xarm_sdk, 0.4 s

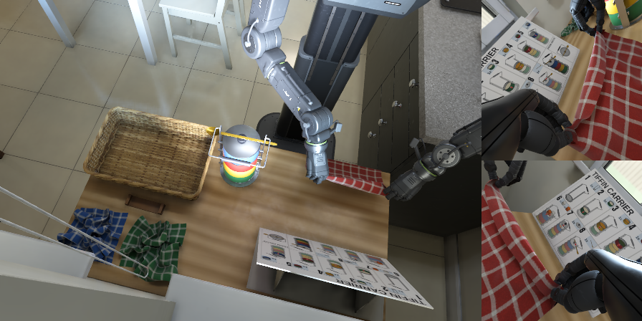R 404 15 131, 0 0 -100, 91 42 0, 0, tips 16 39 103, 20 50 106, 5 43 104, -8 36 47, -18 35 43. L 405 249 132, 0 0 -100, -77 64 0, 0, tips 13 -36 103, 20 -47 105, 5 -45 105, -8 -36 47, -18 -35 43. Base. Camera 842 -171 1069, -42 -5 -91, -22 97 4
right.set_servo_cartesian([404.3, 14.8, 131.4, 180.0, 0.0, 115.1])
right.set_gripper_position(0)
right.move_thumb(16.1, 39.5, 102.5)
right.move_index(20.1, 49.9, 106.1)
right.move_middle(5.1, 43.3, 103.9)
right.move_ring(-8.4, 35.7, 46.8)
right.move_little(-18.2, 34.7, 42.7)
left.set_servo_cartesian([405.0, 249.0, 131.8, 180.0, 0.1, -130.1])
left.set_gripper_position(0)
left.move_thumb(13.4, -36.1, 102.9)
left.move_index(19.5, -47.1, 104.9)
left.move_middle(4.6, -45.5, 104.6)
left.move_ring(-8.5, -36.1, 47.3)
left.move_little(-18.1, -34.8, 43.2)
base.move(0.0, 0.0, 0.0)

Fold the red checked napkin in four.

right.set_servo_cartesian([444.3, 13.7, 125.7, 180.0, 0.0, 115.1])
right.move_thumb(14.0, 44.6, 100.5)
right.move_index(18.4, 41.3, 103.0)
right.move_middle(5.1, 41.4, 102.8)
right.move_ring(-8.9, 35.1, 47.3)
right.move_little(-17.8, 34.7, 42.6)
left.set_servo_cartesian([444.9, 250.4, 126.0, 179.9, 0.2, -130.0])
left.move_thumb(13.6, -43.2, 100.3)
left.move_index(18.7, -42.4, 103.3)
left.move_middle(4.5, -41.2, 102.6)
left.move_ring(-8.8, -36.0, 46.9)
left.move_little(-17.7, -34.8, 43.3)
